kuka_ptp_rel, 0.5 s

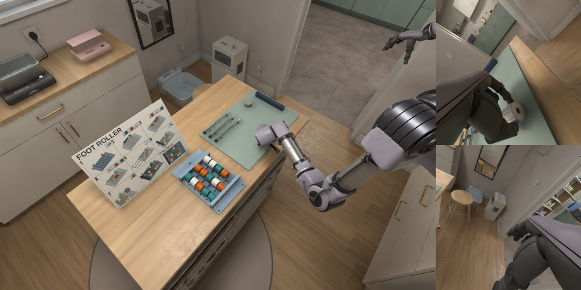R joints -30 114 127 40 -34 81, 488 -386 1201, 0 0 -100, 100 0 0, 96, tips 15 -12 123, 26 105 124, 5 106 125, -16 106 122, -40 102 103. L joints -3 10 98 36 -60 -65, 464 267 885, 25 12 -96, -57 82 -5, 17, tips 12 -24 124, 22 -67 125, 5 -45 63, -12 -43 56, -28 -40 50. Torso joints 781. Base. Camera -110 737 1837, 54 -22 -81, -37 -93 0

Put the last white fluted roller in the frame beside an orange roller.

R: PTP_REL {A1 0.00, A2 -0.10, A3 0.09, A4 -0.03, A5 -0.10, A6 -0.03}
L: PTP_REL {A1 13.27, A2 3.76, A3 -14.21, A4 11.17, A5 -19.18, A6 8.54}
L: GRIP(2.7)
L: SET_thumb({thumb_x 1.5, thumb_y -0.2, thumb_z 0.3})
